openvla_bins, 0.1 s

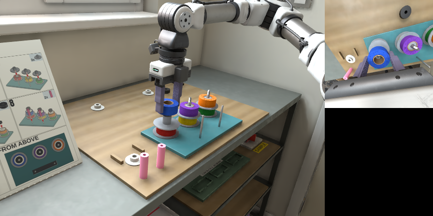R 15 -9 739, -7 91 41, 68 -26 69, 56. Base. Camera 404, 7 -91 -41

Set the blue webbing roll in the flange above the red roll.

128 129 129 128 128 128 115 128 128 128
